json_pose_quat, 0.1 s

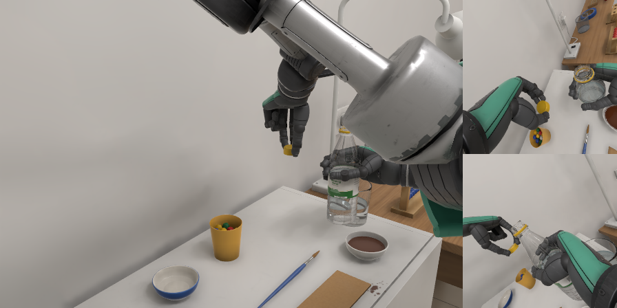R 513 220 167, -17 97 -17, 98 19 9, 20, tips 15 25 122, 20 64 124, 5 56 124, -12 64 120, -28 83 110. L 517 299 222, 1 0 -100, -100 -7 -1, 24, tips 16 -25 124, 24 -63 125, 6 -64 126, -10 -42 57, -22 -41 51. Camera -345 477 548, 93 -6 -36, -7 -100 -2
{"right": {"position": [0.513, 0.220, 0.167], "rotation": [0.472, -0.464, -0.609, -0.438], "gripper": 0.020, "thumb": [0.015, 0.025, 0.122], "index": [0.020, 0.064, 0.124], "middle": [0.005, 0.056, 0.124], "ring": [-0.012, 0.064, 0.120], "little": [-0.028, 0.083, 0.110]}, "left": {"position": [0.517, 0.299, 0.222], "rotation": [0.004, -0.733, 0.680, -0.001], "gripper": 0.024, "thumb": [0.016, -0.025, 0.124], "index": [0.024, -0.063, 0.125], "middle": [0.006, -0.064, 0.126], "ring": [-0.010, -0.042, 0.057], "little": [-0.022, -0.041, 0.051]}}

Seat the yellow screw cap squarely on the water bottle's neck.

{"right": {"position": [0.516, 0.255, 0.164], "rotation": [0.471, -0.465, -0.609, -0.437], "gripper": 0.005, "thumb": [0.017, 0.046, 0.117], "index": [0.020, 0.052, 0.121], "middle": [0.005, 0.047, 0.119], "ring": [-0.012, 0.060, 0.119], "little": [-0.028, 0.084, 0.110]}, "left": {"position": [0.516, 0.300, 0.250], "rotation": [0.003, -0.784, 0.620, 0.000], "gripper": 0.009, "thumb": [0.016, -0.040, 0.121], "index": [0.023, -0.056, 0.123], "middle": [0.006, -0.056, 0.122], "ring": [-0.011, -0.043, 0.056], "little": [-0.021, -0.041, 0.051]}}
